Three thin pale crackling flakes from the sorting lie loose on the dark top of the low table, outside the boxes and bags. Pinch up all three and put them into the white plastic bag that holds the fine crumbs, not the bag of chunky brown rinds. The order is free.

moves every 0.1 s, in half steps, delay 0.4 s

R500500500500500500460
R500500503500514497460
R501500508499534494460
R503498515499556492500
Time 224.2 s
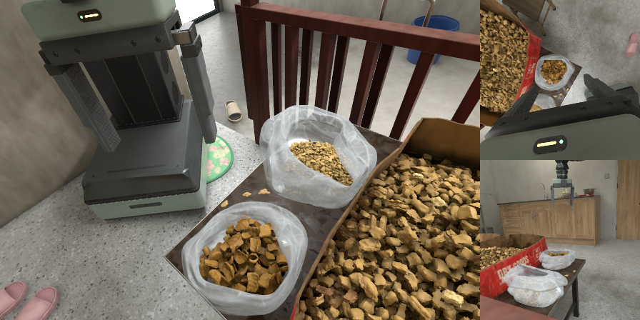C547 R472554306503600491400503504110e456487332

R505498519502574488460
R503498521501584486484
R505498522501586486500
R504498524503586484500
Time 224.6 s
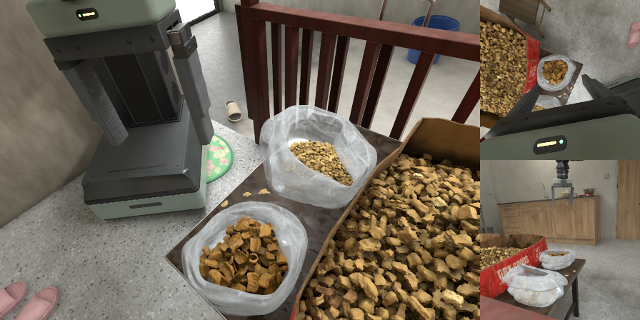C547 R472554308505599489407508535070e455487334

R504498524504588483500
R505498522506586484500
R505498522507586482500
R503498521507586482500
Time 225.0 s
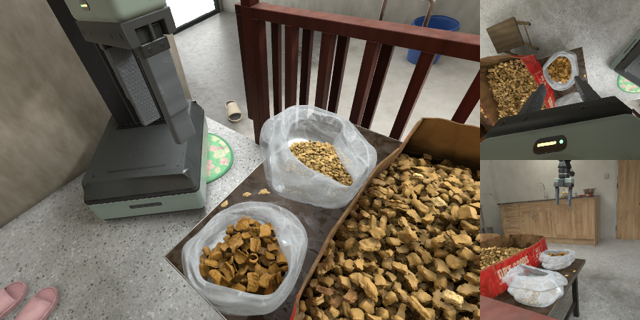C547 R473553312508599487441515579056e453487341

R502496523507586482500
R502496523508584481500
R502496523509586479500
R503496521509584479500
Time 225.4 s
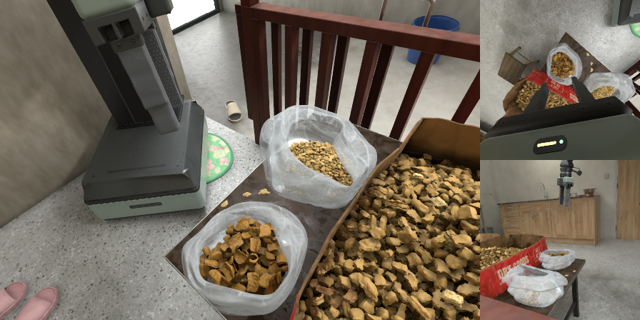C547 R474553317512598485503515599056e451487347

R503496521511584480500
R502496520511574480500
R502498517508558484500
R501498511506536489500
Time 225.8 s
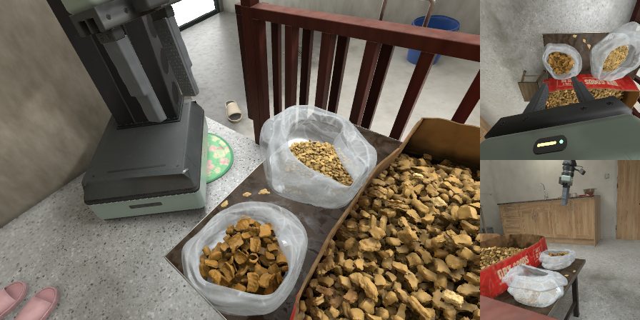C547 R475552322516597482563504577056e449487354

hold
hold
R500498500500504500500
R501498506504522495500
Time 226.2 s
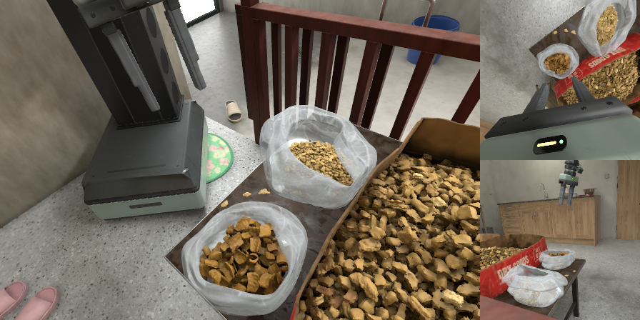C547 R475552325519596480590492543056e447487358

R501498511507542488500
R502496517510562482500
R501496521513576477500
R501496521516582477500
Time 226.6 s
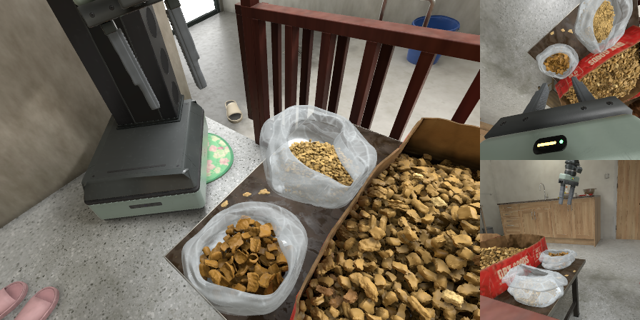C547 R475551326519596480594488531056e447487359

R501496521518582476500
R502496523516582474500
R501494521519582474500
R501494521519582474500
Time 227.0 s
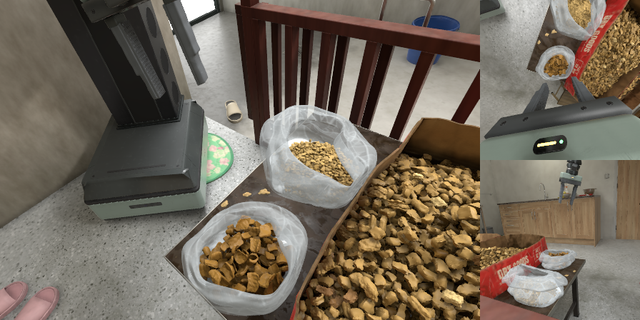C547 R475550331522595478593472474056e445487364

R501494521520582472500
R501494524520580472500
R501496521521580471500
R499494523523582472500
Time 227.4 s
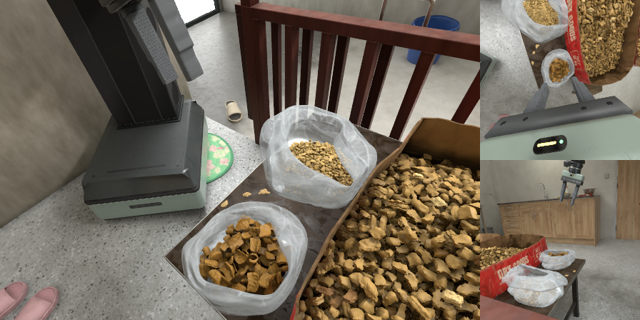C547 R475549335526593475553465423056e442487370

R499494523524580471500
R501494521524580471500
R501494521524578471500
R500494518522564477500
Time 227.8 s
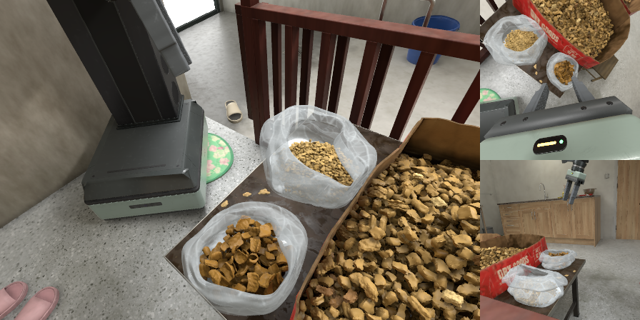C547 R475548340530592473492475404056e439487376

R499496514517546483500
R499498507509526489500
hold
hold
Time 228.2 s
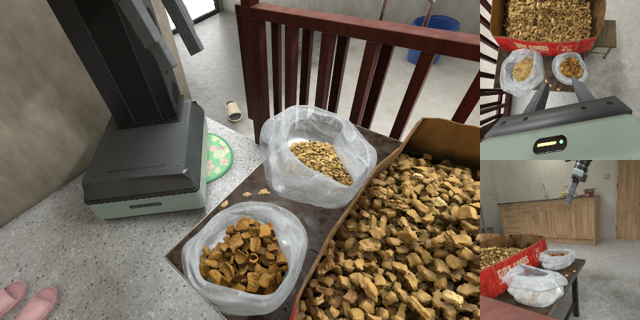C547 R475547344534590472442496419056e437487382

hold
hold
R500506500
R500514500e501514498
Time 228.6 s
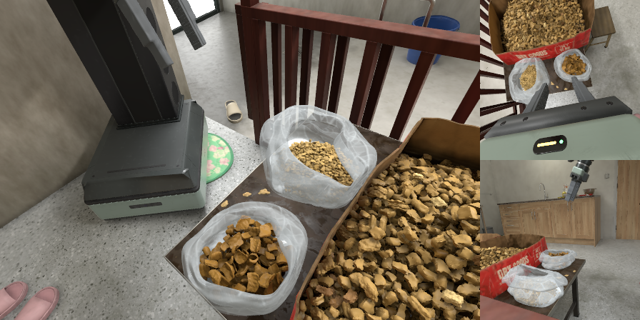C547 R475547345534589471436500423056e436487383

R500522500e501522498
R500528500e501528498
R500534500e501534498
R500542500e501540498
R500548500e503544497
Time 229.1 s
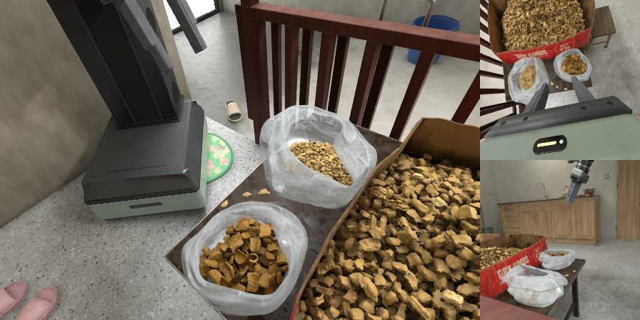C547 R475550345534589471436500423056e436490383

R500554500e507544495
R500556500e507544495
R500554500e504544495
R500554500e503544497
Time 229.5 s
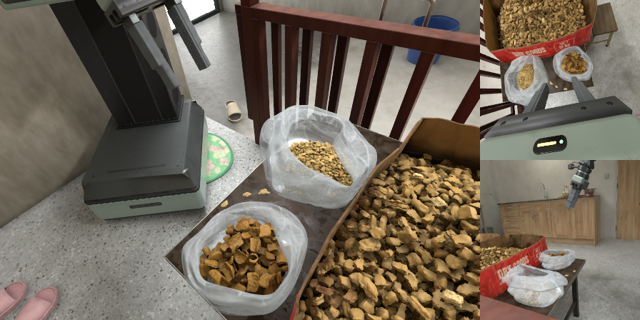C547 R475560345534590472436500423056e436498383

R500554500e503544497
R500552500e501544498
R500552500e501544498
R500552500e501544498
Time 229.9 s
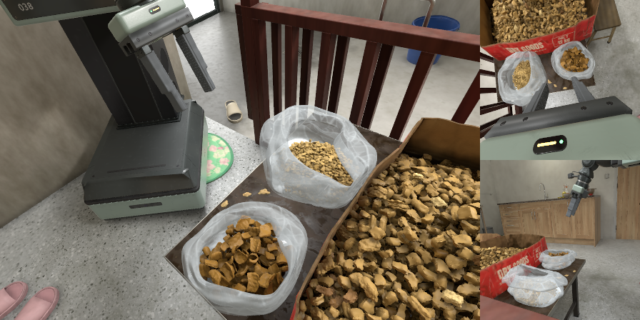C547 R475570345533590472436500423056e437508382

R500552500e501544498
R500552500e501544498
R500552500e503544497
R500554500e503544497
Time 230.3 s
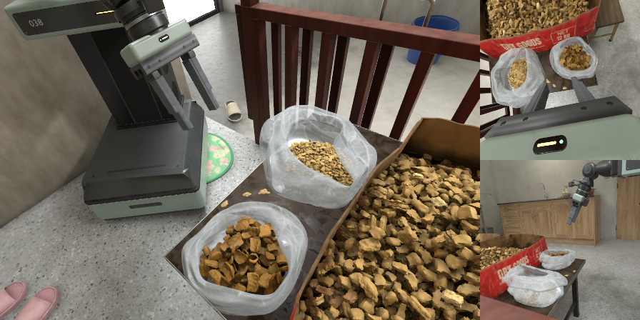C547 R475579345533590472436500423056e437518382

R500554500e503544497
R500554500e503544497
R500554500e503544497
R500552500e500544500
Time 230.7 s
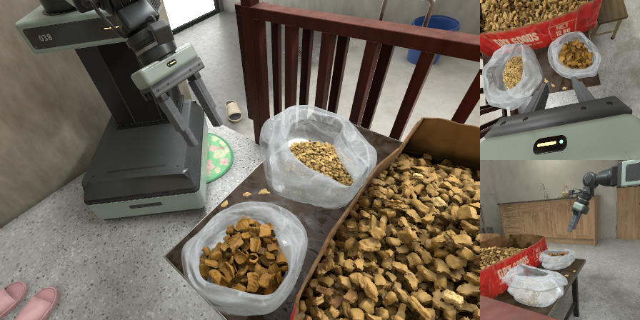C547 R475589345533590472436500423056e437528382

R500552500e500544500
R500552500e501544498
R500556500e503544497
R500554500e501544498
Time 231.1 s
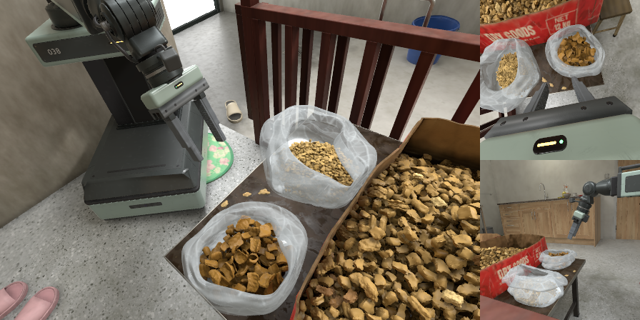C547 R475599345533590472436500423056e437538382

R500552500e500544500
R500552500e500544500
R500554500e501544498
R500554500e501544498
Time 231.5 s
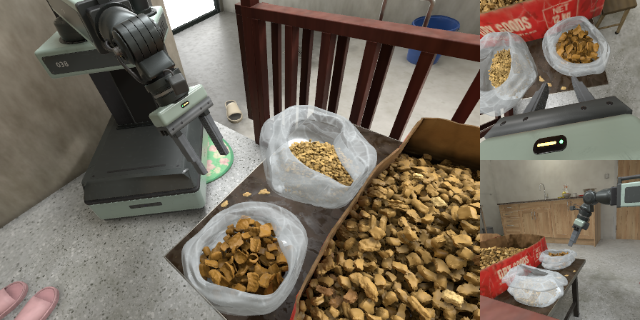C547 R475609345533590473436500423056e437548382

R500554500e501544498
R500552500e500544500
R500552500e500544500
R500552500e500544500
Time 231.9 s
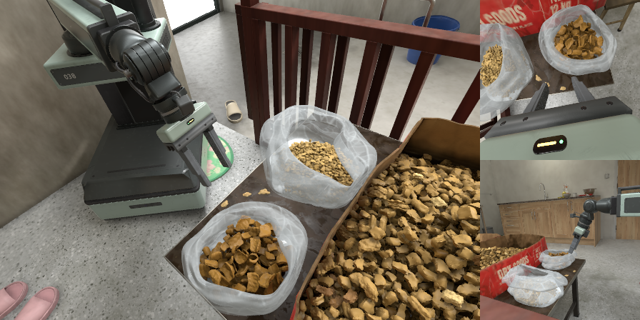C547 R475619345533590472436500423056e437558382

R500550500e500544500
R500544500e497544503
R498536499e495540503
R498526499e497526503
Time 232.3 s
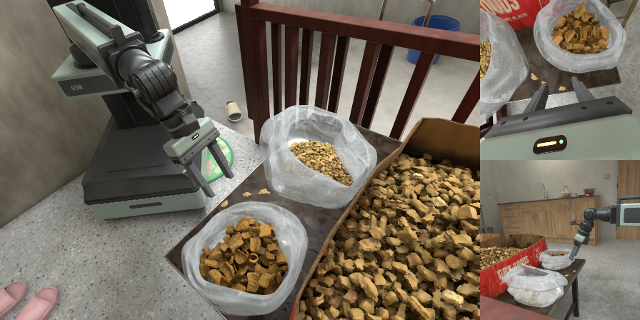C547 R475630345533590472436500423056e437568382

R499514502e500514500
R500508500e502506501
R500502500e501502498
hold
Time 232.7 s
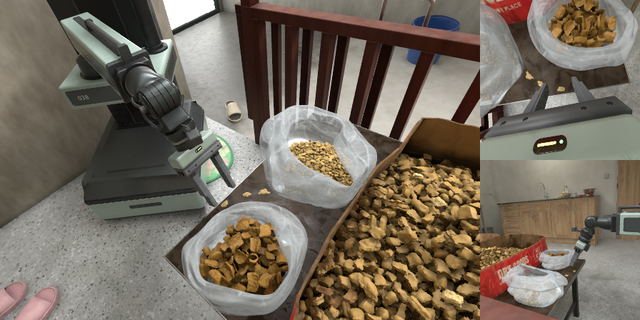C547 R475637345534589471436500423056e436577383

hold
R501504506505496504484
R501508508506492508500
R502506507503492505500
hold
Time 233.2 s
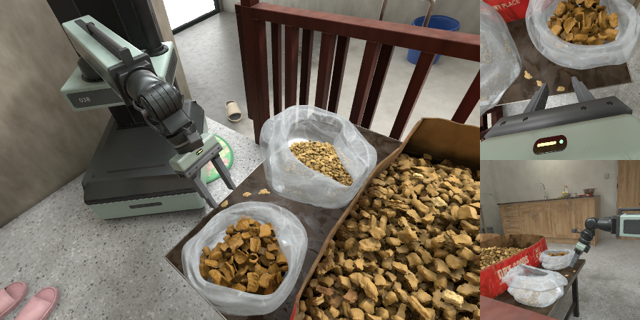C547 R475637345534589471436500423056e436578383

R500500500
hold
hold
hold
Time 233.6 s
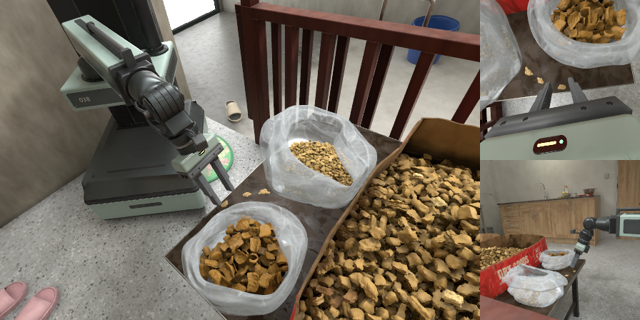C547 R475639346532591475440500420040e438577381

R500506500
R500518500e501518498
R500530500e501530498
R500534500e501534498
R500526500e501526498
R500512500
hold
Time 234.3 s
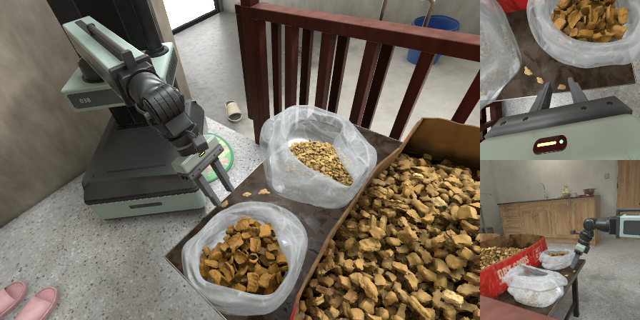C547 R475641346532591475440500420040e438581381

hold
hold
hold
R500502500
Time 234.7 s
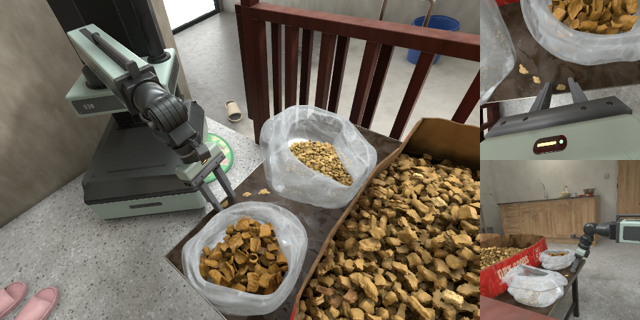C547 R475646346532591475440500420040e438584381

R500504500
R500504500
hold
hold
R500502500
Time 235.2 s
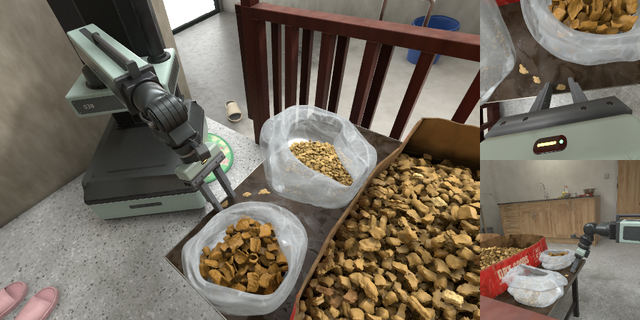C547 R475646346532591475440500420040e438585381

R500504500
R500506500
hold
hold
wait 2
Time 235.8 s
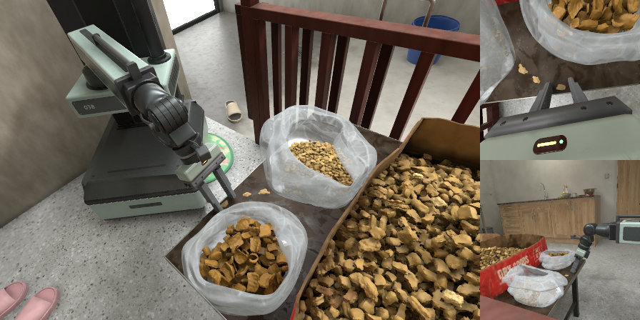C547 R475647346532591475440500420040e438586381

R500502500
R500504500
hold
hold
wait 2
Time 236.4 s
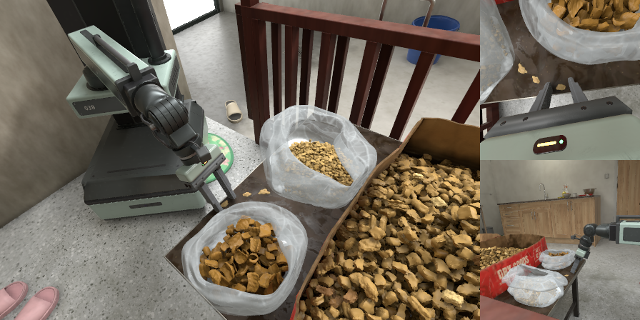C547 R475647346532591475440500420040e438586381

R500500500502500501497
R500500500502500501497
R500500500500500500497
R500500500500500500497
hold
R500500500502500501497
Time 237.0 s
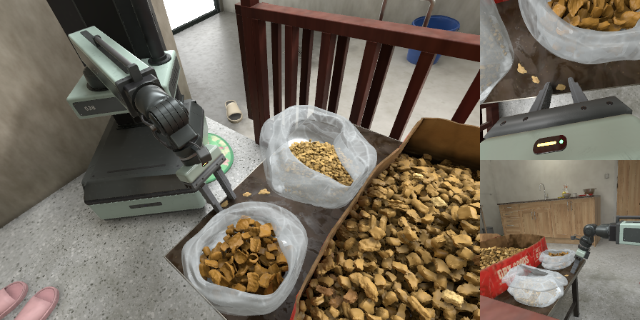C547 R475647346532592476440500420040e438586381

hold
R502500501501500498497
hold
R500500500500500500497
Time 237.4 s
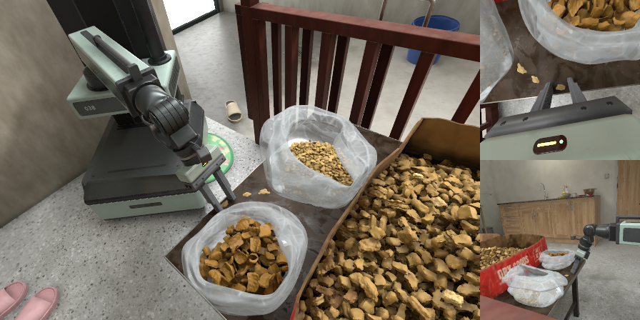C547 R475647346532592475440500420034e438586381

hold
R500500500500500500497
hold
R500500500500500500497
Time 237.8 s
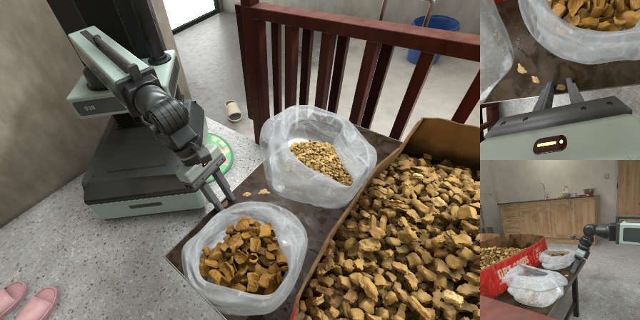C547 R475647346532592476440500420028e438586381

hold
R500500500500500500497
hold
R500500500500500500497
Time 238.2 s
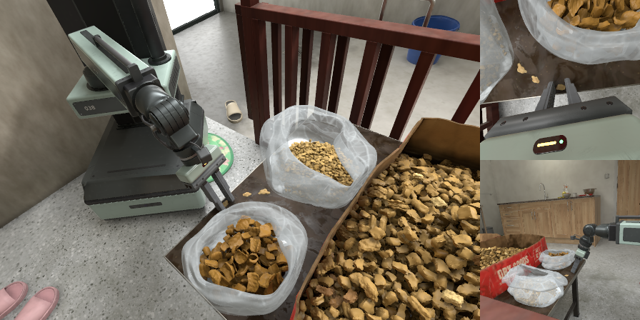C547 R475647346532592476440500420023e438586381

R500500500500500500497
R500500500500500500497
R500500500500500500497
R500500500500500500497
R500500500500500500497
R500500500500500500497
R500500500500500500497
R500498500500500500497
R500490500500500500497e499492502
R500476500500500500497e499476502
R500458500500500500497e497464503
R500446500500500500497e495456506
R500442500500500500497e492454506
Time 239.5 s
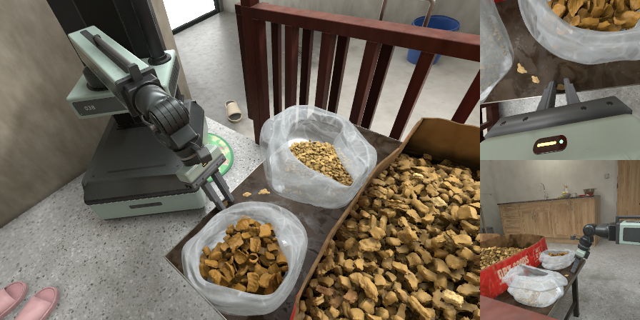C547 R475647346532592476440500420022e438585381

R500444500502500501497e495456503
R500450500502500501497e500456500
R500466500503500503497e507462495
R500484500502500501497
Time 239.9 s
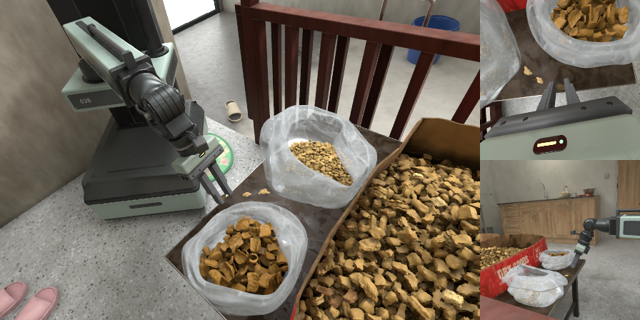C547 R475637346533591475440500420022e437576382

R501498498500500500497
R500502500500500500497
R500500500500500500497
R500500500500500500497
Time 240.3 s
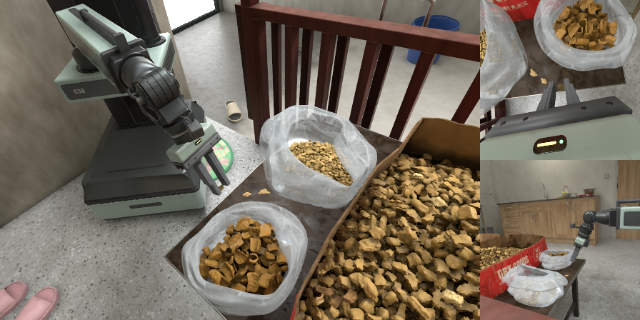C547 R475630346532592476440500420022e438569381

R506498502498500499497
R522490508494496492497
R546482517490490487497
R572478529490484484497
R590476535488478483497
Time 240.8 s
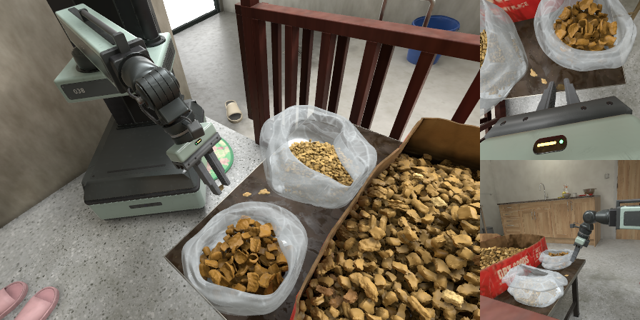C547 R476630346532591476440500420022e438569381

R599472537488472483497
R597472536491472482497
R599472537494470482500
R599478537496470486500
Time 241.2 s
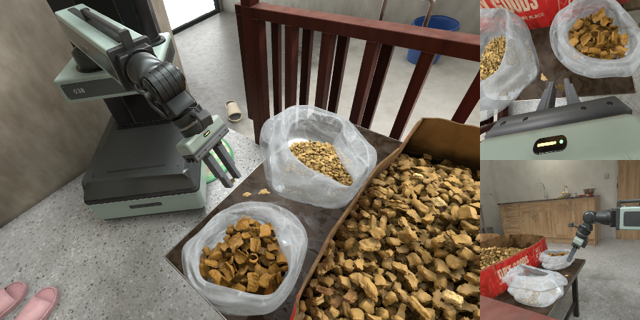C547 R490626352545585473449500414022e443569387

R600488536498472493500
R594502534500474503500
R581522531506478515500
R563536524507484526500
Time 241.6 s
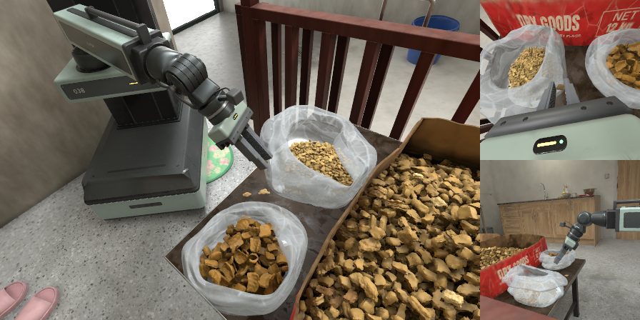C547 R509621359559578479466500406022e453569390

R553540518507490532500
R544536516506492534497
R535530514504494529500
R530522511502494525500
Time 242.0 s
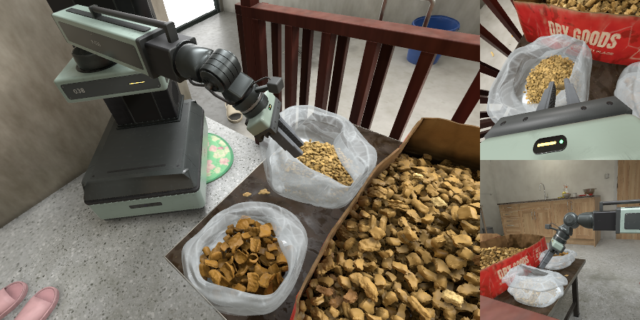C547 R529625367554584491484500401022e472569387

R522516508503496518500
R515508504501498511514
R507504504501500506500
hold
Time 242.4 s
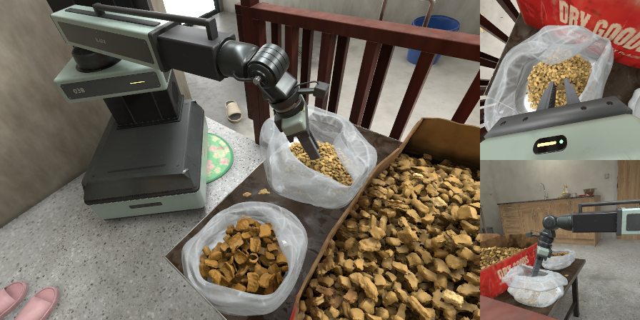C547 R536631370536593496489500401022e493569385

hold
hold
hold
hold
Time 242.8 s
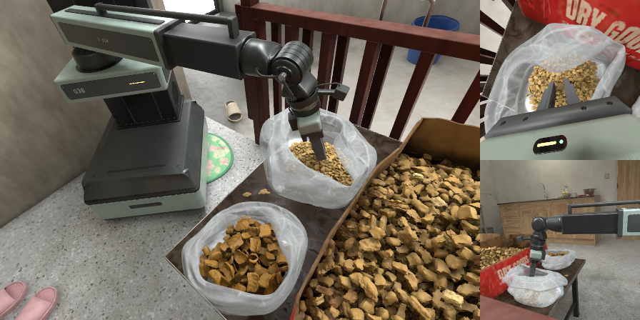C547 R539633371529596497490500401023e498569385

hold
hold
hold
R490492497499500492500
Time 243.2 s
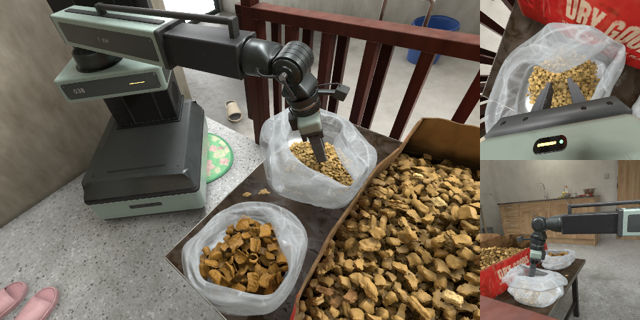C547 R539633370529596497490500401036e498569385

R478484492498502480500
R468472489496502471500
R462464487495502465500
R455456486495500462500
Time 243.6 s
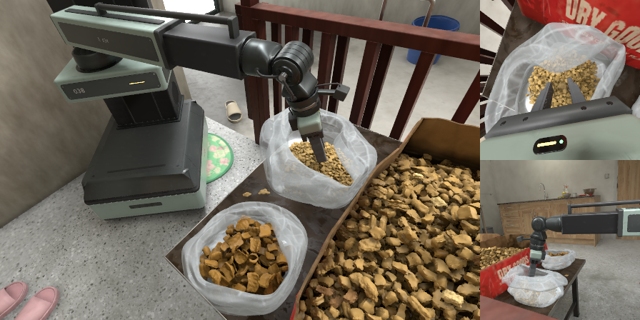C547 R539633370530595497490500401036e496569384

R449454484495500465500
R429462476496498473500
R412476469498496483500
R401492465501496496500
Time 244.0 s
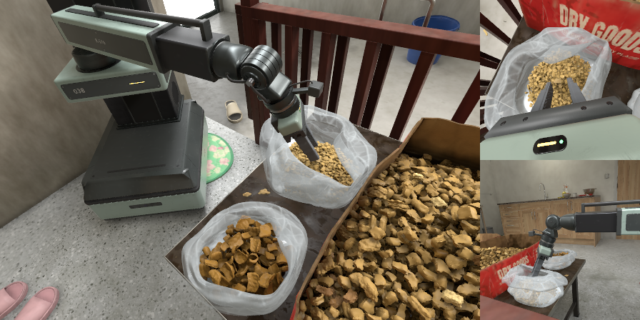C547 R530625367554584494489500401036e474569386

R401510465501498508500
R420530471501500521500
R441542477503502531500
R465540486504504529500
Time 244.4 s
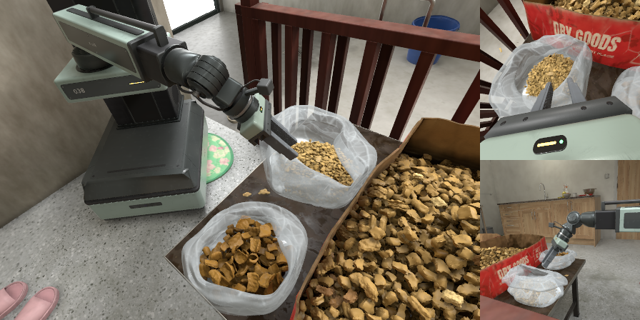C547 R515620362565576494491500400036e451569382

R479530493504504524500
R491516498501502514500
R498506499
hold
